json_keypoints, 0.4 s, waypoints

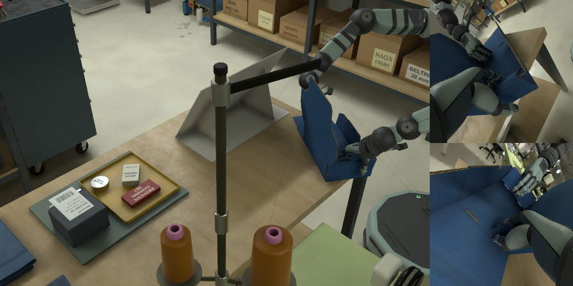R 586 -99 834, -2 5 -100, 12 99 5, 0, tips 14 35 103, 18 44 104, 3 44 104, -10 44 101. L 570 117 861, 0 3 -100, -11 99 3, 61, tips 13 -8 105, 17 -81 105, 3 -83 105, -10 -81 102. Base. Camera 1306 1029 1808, -23 -76 -61, -96 30 -1
{"right": {"points": [588.5, -104.4, 953.4, 585.3, -108.6, 833.1, 587.7, -88.8, 834.0], "thumb": [13.9, 34.5, 103.0], "index": [18.4, 43.7, 104.3], "middle": [3.1, 43.8, 103.8], "ring": [-9.8, 43.7, 100.9]}, "left": {"points": [570.0, 113.2, 980.8, 565.4, 157.3, 862.1, 574.4, 76.5, 859.6], "thumb": [12.9, -7.9, 104.7], "index": [17.2, -80.8, 105.3], "middle": [2.9, -83.0, 105.2], "ring": [-10.2, -81.0, 101.9]}, "base": [0.0, 0.0, 0.000]}

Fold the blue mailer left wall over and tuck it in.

{"right": {"points": [587.3, -105.9, 931.8, 581.8, -111.7, 811.6, 584.3, -91.8, 812.2], "thumb": [17.5, 62.9, 86.9], "index": [15.8, 26.9, 95.6], "middle": [3.7, 37.8, 100.9], "ring": [-9.6, 42.0, 100.0]}, "left": {"points": [571.5, 114.3, 980.4, 561.1, 165.6, 862.0, 580.9, 70.4, 859.0], "thumb": [13.0, 3.6, 105.1], "index": [17.3, -84.3, 105.1], "middle": [3.6, -86.9, 104.8], "ring": [-10.1, -93.1, 100.9]}, "base": [0.2, 0.0, 0.000]}
